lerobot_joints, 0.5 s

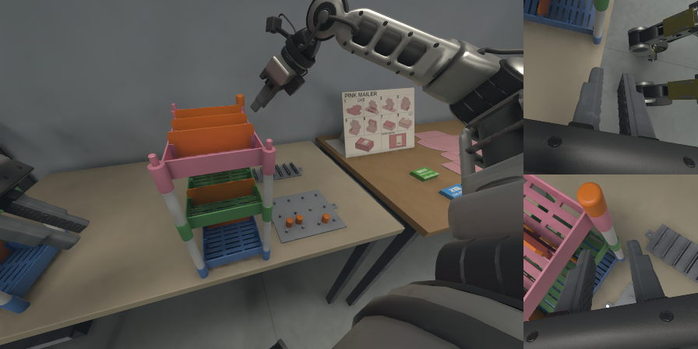R joints 120 66 -95 100 -78 69 6, 517 -273 345, 56 32 -77, 51 -86 1, 31. L joints 99 55 -82 112 126 -78 134, 368 110 266, -14 -56 -82, -97 25 -1, 16. Torso joints 344. Base. Head -30 37. Camera 115 -44 471, 69 -40 -61, -50 -86 0
{"right_j1.pos": 119.7, "right_j2.pos": 65.7, "right_j3.pos": -95.4, "right_j4.pos": 100.0, "right_j5.pos": -78.1, "right_j6.pos": 69.3, "right_j7.pos": 5.8, "right_grip.pos": 28, "left_j1.pos": 99.3, "left_j2.pos": 55.1, "left_j3.pos": -81.8, "left_j4.pos": 112.1, "left_j5.pos": 125.7, "left_j6.pos": -77.5, "left_j7.pos": 134.0, "left_grip.pos": 14, "t1.pos": 343.7, "forward.pos": 0.0, "left.pos": 0.0, "turn_left.pos": 0.0, "pan.pos": -30.2, "tilt.pos": 37.3}

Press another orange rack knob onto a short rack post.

{"right_j1.pos": 110.4, "right_j2.pos": 85.9, "right_j3.pos": -95.9, "right_j4.pos": 108.9, "right_j5.pos": -69.4, "right_j6.pos": 65.7, "right_j7.pos": -21.9, "right_grip.pos": 32, "left_j1.pos": 99.3, "left_j2.pos": 55.1, "left_j3.pos": -81.8, "left_j4.pos": 112.2, "left_j5.pos": 125.7, "left_j6.pos": -77.5, "left_j7.pos": 134.1, "left_grip.pos": 14, "t1.pos": 343.7, "forward.pos": 0.0, "left.pos": 0.0, "turn_left.pos": 0.0, "pan.pos": -30.2, "tilt.pos": 37.2}
